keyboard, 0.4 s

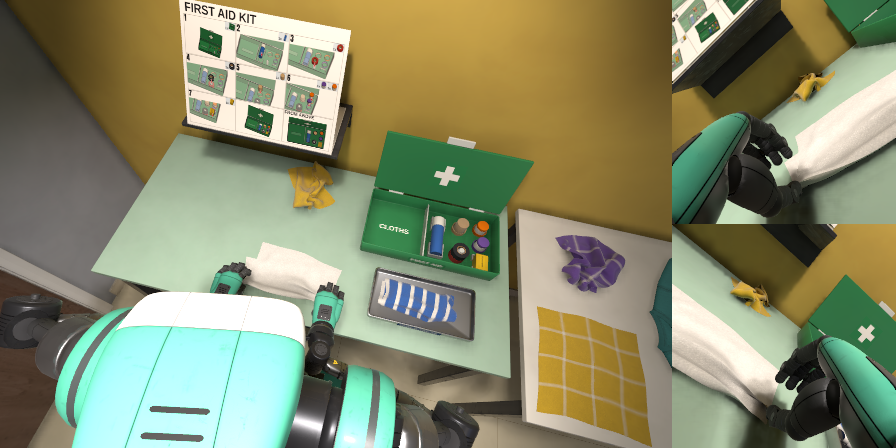R 14 965 282, 7 91 42, 16 -42 89, 27, tips 15 26 124, 21 67 125, 4 68 125, -12 69 121, -27 70 110. L -224 973 338, 14 87 48, -25 50 -83, 27, tips 15 -26 124, 21 -68 125, 4 -68 125, -13 -68 122, -27 -70 109. Base. Camera 1019, 5 87 48, 100 -5 0

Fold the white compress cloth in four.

R> r4 k2 L> s1 x1
